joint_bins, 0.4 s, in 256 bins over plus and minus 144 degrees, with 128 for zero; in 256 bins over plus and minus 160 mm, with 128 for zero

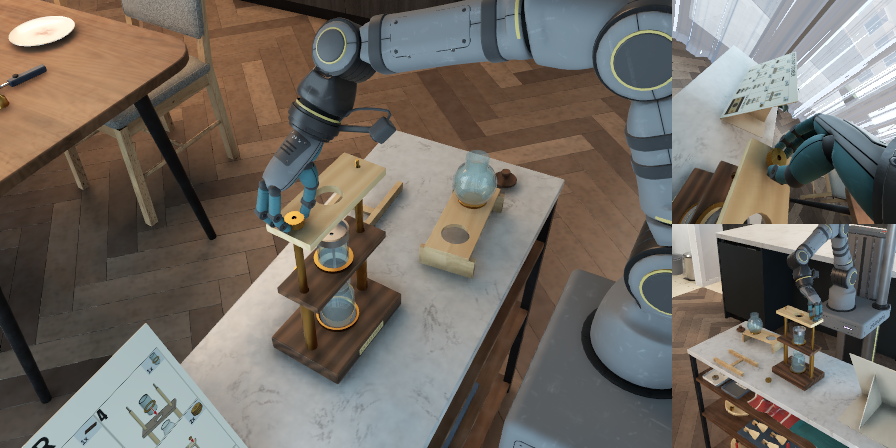R joints 2 15 7 94 36 58 -78, 492 133 302, -1 -1 -100, 39 92 -1, 18, tips 11 23 104, 18 54 105, 3 54 104. Torso joints 574. Base. Camera 117 589 843, 41 -60 -69, -85 -52 -5

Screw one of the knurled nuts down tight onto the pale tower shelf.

119 122 127 136 97 113 186 8 129 130 128 127 126 127 128 126 127 128 128 128 128
